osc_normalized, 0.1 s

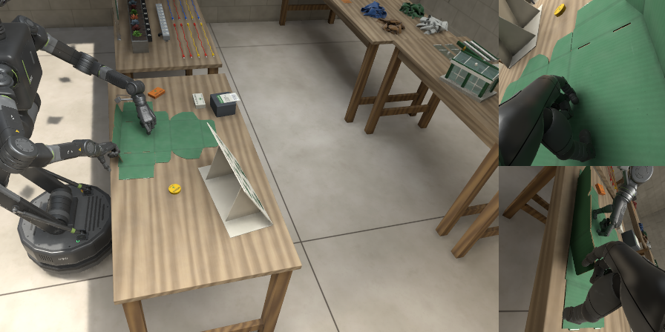R 346 -218 55, 32 0 -95, 30 95 10, 51, tips 15 1 125, 15 91 125, 6 43 74, -10 40 66, -21 39 60. L 487 50 -1, 1 0 -100, -40 92 -1, 28, tips 15 -17 106, 16 -76 107, 6 -44 74, -10 -40 66, -21 -39 60. Base. Camera 597 -1570 1324, 20 69 -70, 98 -19 9

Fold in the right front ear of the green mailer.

[0.058, 0.019, 0.009, -0.008, 0.040, 0.038, -0.08, 0.000, 0.000, 0.000, 0.000, 0.000, 0.000, 0.000, 0.000, 0.000, 0.000, 0.000, 0.000, 0.000, 0.000, 0.000, 0.000, 0.000, 0.000, 0.000, 0.000, 0.000, 0.36, 0.002, 0.006, 0.004, 0.000, -0.006, 0.000, 0.000, 0.000, 0.000, 0.000, 0.000, 0.000, 0.000, 0.000, 0.000, 0.000, 0.000, 0.000]
